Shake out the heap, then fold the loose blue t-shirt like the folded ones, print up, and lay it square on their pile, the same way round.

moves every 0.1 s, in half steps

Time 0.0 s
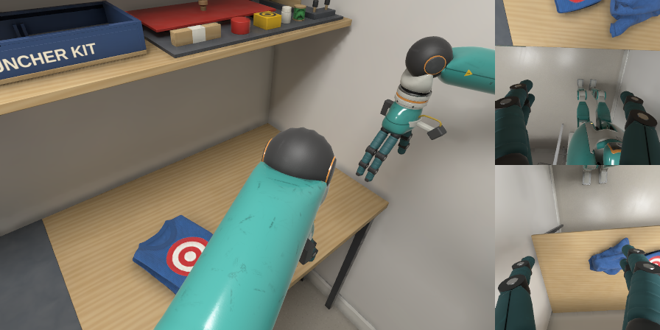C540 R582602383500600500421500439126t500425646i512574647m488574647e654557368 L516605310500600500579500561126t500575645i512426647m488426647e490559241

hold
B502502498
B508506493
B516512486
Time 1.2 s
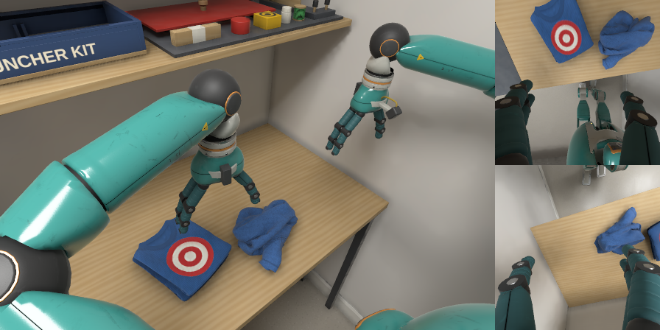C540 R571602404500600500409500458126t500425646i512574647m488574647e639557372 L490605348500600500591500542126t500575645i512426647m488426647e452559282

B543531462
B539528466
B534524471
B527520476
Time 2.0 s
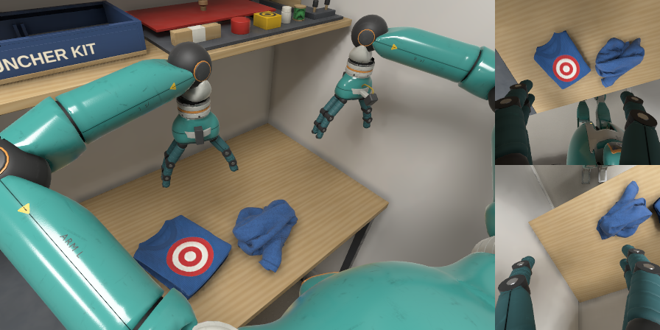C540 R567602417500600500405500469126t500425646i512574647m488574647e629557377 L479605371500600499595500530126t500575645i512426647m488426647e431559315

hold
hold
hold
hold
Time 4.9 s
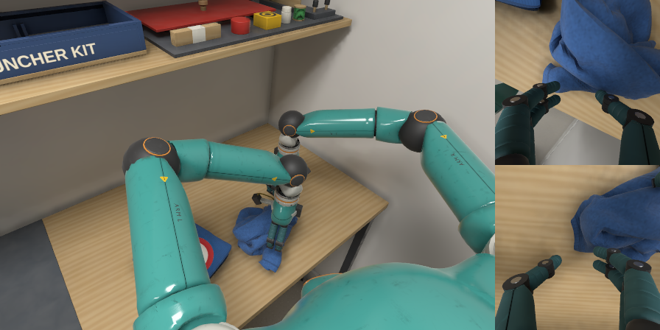C540 R533660419500600500427500431047t500467645i512531646m488531646e600586389 L528664374500600500537500593052t500536646i512466647m488466647e462580347

R502508502 L500506500
R505516507 L502514500
R507528507 L504524499
R507536509 L506528499
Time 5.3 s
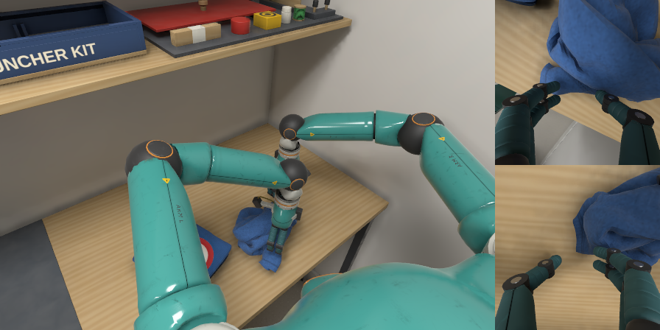C540 R534665420500600500427500431047t500467645i512531646m488531646e600588389 L529667374500600500537500593052t500536646i512466647m488466647e463581348

R505540507 L504530499e509512506
R503538505 L504530499
R502538500 L502530498
R500536500e492512499 L500530498
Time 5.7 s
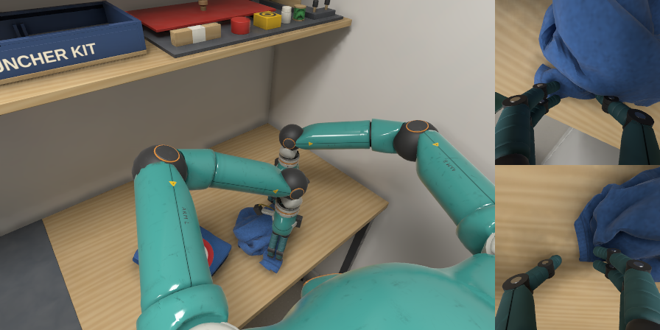C540 R535673421500600500427500431047t500467645i512531646m488531646e599593390 L530674373500600500537500593052t500536646i512466647m488466647e465585349

R498532500 L500524500
R498522500 L500518500
R500516498 Li500499500
R502514500
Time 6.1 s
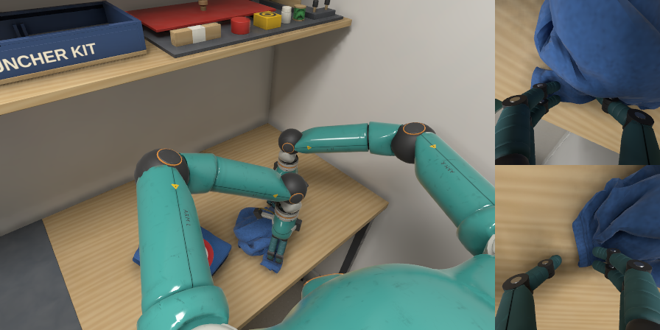C540 R534676421499600500427499431045t500467645i512530645m488530646e598594389 L530676373500600500537500593052t500536646i512467647m488466647e465587349

Ri500502502m500502501
Ri500503502m500503501 Lt500500499i500498500
L500504500
Ri500504502m500504501
hold
Rt500505500i500497501m500497501 Lt500496501i500504501m500505500
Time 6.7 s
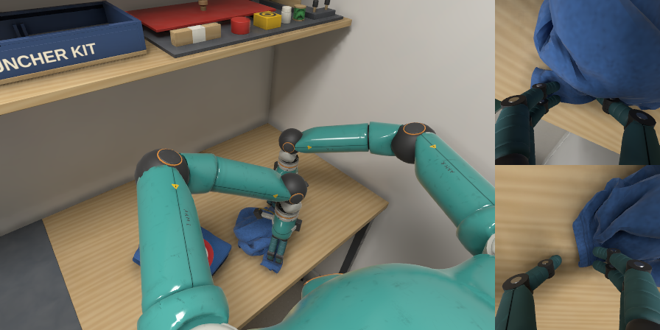C540 R535676421499600499427499431046t500467645i512530646m488531646e598594389 L530676373500600500537500593052t500536645i512466646m488466647e465587349

hold
Rt500505500i500496501m500496501 Lt500496501i500504501m500505500
Rt500505500i500496501m500496500 Lt500495500i500505500m500506500
Rt500505500m500495500 Lt500494500i500505500m500506500
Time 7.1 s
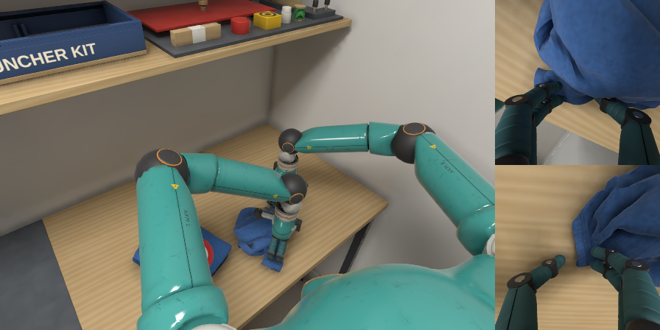C540 R534676420499600499427498431036t500474645i512527646m488527646e598594389 L530676373500600500537500593043t500532646i512470646m488473647e465587349

Rt500505500i500496501 Li500505500m500506500
Rt500505500m500496500 Lt500494500i500505500m500506500
Rt500505500i500497501m500496500 Lt500494500m500506500
Rt500505500i500497501m500496501 Lt500494500i500505501m500506500
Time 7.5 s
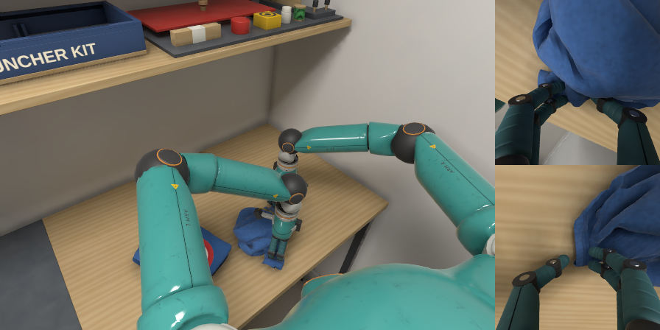C540 R534676421499600499427498431027t500480645i512524646m488523646e598594389 L530676373500600500537500593032t500526646i512475646m488479647e465587349

Rt500505500i500497501 Lt500494499i500504500m500506499
Rt500505500i500497501m500496500 Lt500494499i500505500m500506499
Rt500505500i500497501m500495500 Lt500494500i500505500m500506500
Rt500505500i500497501 Lt500495500
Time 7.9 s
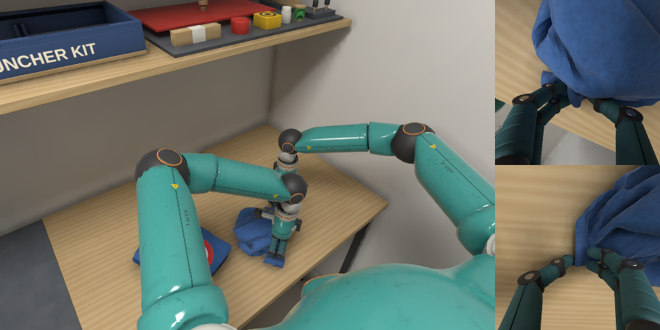C540 R534676421499600499427499431018t500486645i512522646m488519646e598594389 L530676373500600500537500593021t500521646i512480646m488486647e465587349

Rt500505500i500497501m500496500 Lt500495500i500504500m500505500
Rt500505500i500497501m500496500 Lt500494500i500504501m500505500
Rt500505500i500497501m500496500 Lt500494500i500504501m500505500
Rt500505500i500497501m500496500 Lt500494499i500505500m500505500
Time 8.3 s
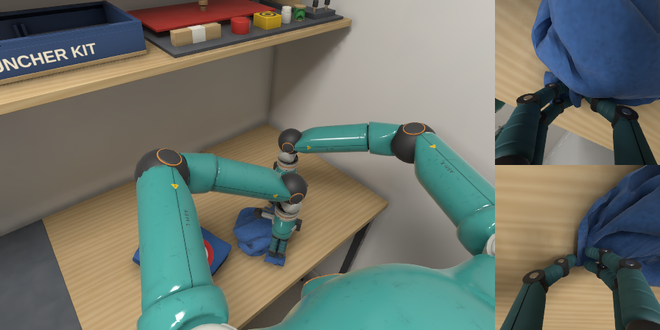C540 R534676421499600500427499431010t500491646i512519646m488517646e598594389 L530676373500600500537500593013t500517646i512483647m488491647e465587349

Rt500505500i500497501m500496501 Lt500493499i500506500m500506500
Rt500506500i500501501m500496501 Lt500493499i500506499m500506499
Rt500506500m500495500 Li500506500m500506500
Rt500504498i500499500m500497499 Lt500499500i500506500m500506500
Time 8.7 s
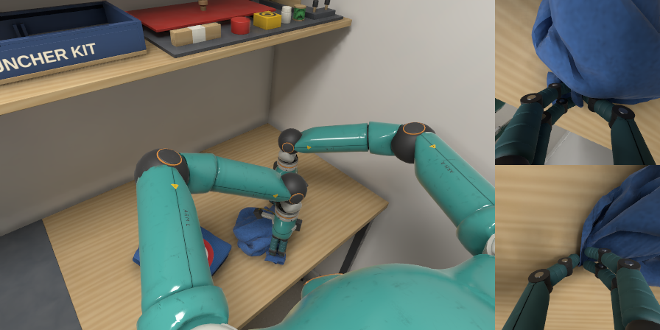C540 R534676421499600500427499431005t500495647i512519646m488516647e598594389 L530676373500600500537500593005t500514646i512487647m488496647e465587349

Rt500515492i500488497m500487495 Lt500500499
Rt500525483i500479492m500478490 Lt500495498i500503499m500503498
Rt500528480i500476490m500475488 Lt500482492i500512494m500512493
Rt500524482 Lt500471485i500520490m500520488
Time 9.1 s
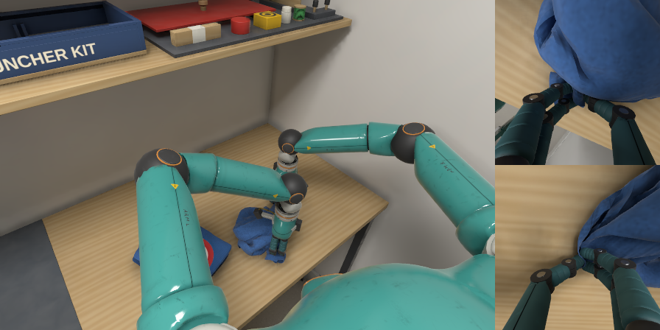C540 R534676421499600500427499431000t500502642i512511644m488513645e598594389 L530676373500600500537500593001t500512646i512491646m488498647e465587349

Lt500467480i500524487m500525485
hold
hold
hold
hold
hold
hold
hold
R504508501
hold
hold
L498506500
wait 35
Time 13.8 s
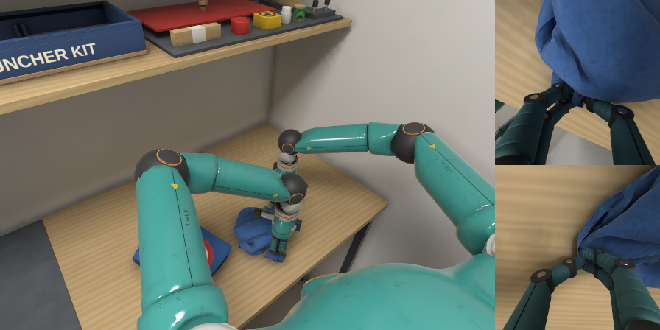C540 R534676421499600500427499431000t500503642i512510644m488513645e598594389 L530676373500600500537500593000t500511645i512492645m488498647e465587349

R504494501 L498492502
R504478499500502498500 L498476502500502500500
R503456496i500483492 L497456504500504500500i500521489
R503442494 L495442503
